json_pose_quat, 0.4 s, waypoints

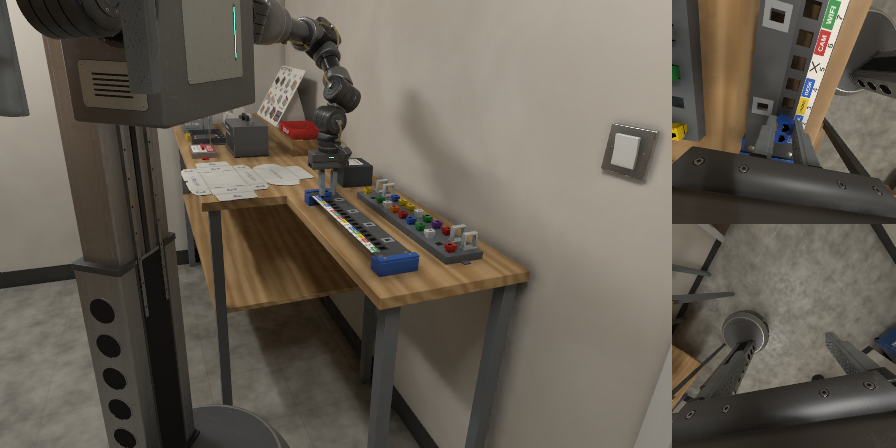R 329 -560 448, 0 0 -100, 0 -100 0, 110. L 236 445 62, -1 0 -100, -82 -58 0, 22. Base. Camera 558 -823 479, -21 91 -37, 97 24 3
{"right": {"position": [0.329, -0.560, 0.448], "rotation": [0.000, -1.000, 0.000, 0.000], "gripper": 0.110}, "left": {"position": [0.236, 0.445, 0.062], "rotation": [0.001, 0.888, -0.461, -0.003], "gripper": 0.022}, "base": [0.000, 0.000, 0.000]}

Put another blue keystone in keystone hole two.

{"right": {"position": [0.329, -0.560, 0.447]}, "left": {"position": [0.236, 0.445, 0.053], "rotation": [0.001, 0.888, -0.460, -0.002], "gripper": 0.012}}
